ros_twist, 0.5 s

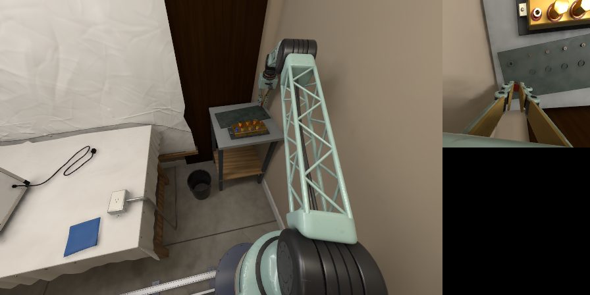R 1082 -359 90, 13 -3 -99, 24 97 0, 15. Camera 55 194 859, 63 -13 -77, -20 -98 0

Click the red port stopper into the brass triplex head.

twist: {linear: {x: -0.197, y: 0.074, z: 0.030}, angular: {x: 0.00, y: -0.01, z: 0.20}}
gripper: {position: 0.008}
